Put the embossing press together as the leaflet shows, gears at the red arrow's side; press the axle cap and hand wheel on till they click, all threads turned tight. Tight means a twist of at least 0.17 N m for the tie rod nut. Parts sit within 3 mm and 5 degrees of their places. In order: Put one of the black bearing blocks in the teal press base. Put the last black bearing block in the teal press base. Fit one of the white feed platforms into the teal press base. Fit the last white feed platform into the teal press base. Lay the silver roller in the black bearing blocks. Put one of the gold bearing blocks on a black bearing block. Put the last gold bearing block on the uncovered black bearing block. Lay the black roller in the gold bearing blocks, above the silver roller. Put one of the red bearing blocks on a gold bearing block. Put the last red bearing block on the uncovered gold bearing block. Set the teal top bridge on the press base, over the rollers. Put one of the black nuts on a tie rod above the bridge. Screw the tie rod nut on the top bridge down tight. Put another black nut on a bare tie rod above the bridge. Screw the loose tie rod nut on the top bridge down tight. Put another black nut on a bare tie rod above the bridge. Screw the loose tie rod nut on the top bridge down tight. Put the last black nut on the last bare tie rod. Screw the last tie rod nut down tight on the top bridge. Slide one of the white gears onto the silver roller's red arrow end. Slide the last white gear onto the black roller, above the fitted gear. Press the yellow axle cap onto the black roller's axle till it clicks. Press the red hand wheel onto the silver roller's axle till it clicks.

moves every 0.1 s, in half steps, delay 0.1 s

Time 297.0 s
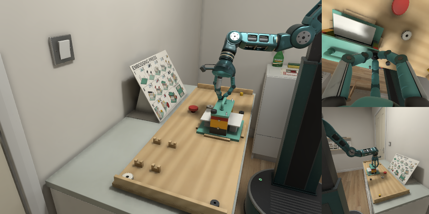C524 R568598490500600500573500568015t500483653i514508653m486508652e647538492

R500506498500604502500m500500501
R500500498500574502500
R500492500500532502500t500502500
R500490500502482500500
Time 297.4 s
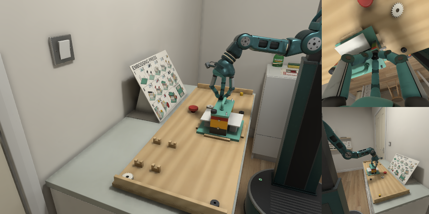C524 R568598490500600499599500513016t500483652i514508653m486508653e651541489

R500494500502434500500
R500498500500406500500t500499500m500500499
R498498500498394500500
R498498500498392500500
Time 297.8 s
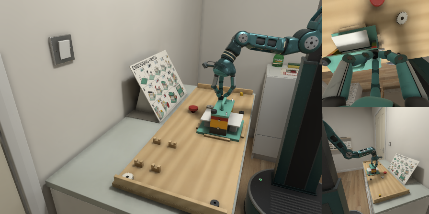C524 R568597490501600501585499552015t500485652i514508653m486508653e649539491

R498498502498392502500
R498500502498392500500
R498500500500392500500
R500502500498418500500
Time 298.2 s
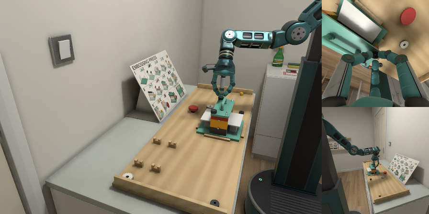C524 R568597490500600500510500600015t500484652i514508653m486508652e632526497

R500510498498462500500
R500512500500512500500
R502508500502560500500
R502506500502592498500
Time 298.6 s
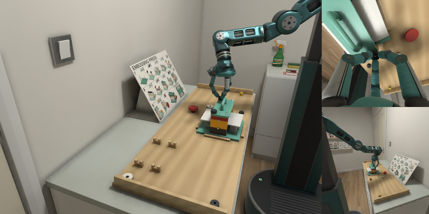C524 R568598490500600500494500600016t500484652i514508653m486508652e632526497

R502506500500606500500m500500501
R502506500500608500500i499499499
R502506500500610500500t500501501
R500506500500610502500
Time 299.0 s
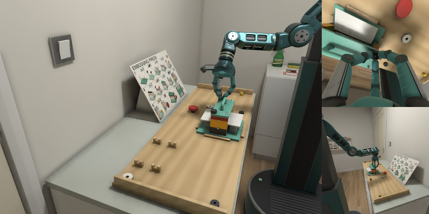C524 R568598490501600500566499575016t500483652i514508653m486508652e646537493

R502506500500604502500
R502506500502592502500t500502500m501499500
R500506500502556502500
Rt500502499
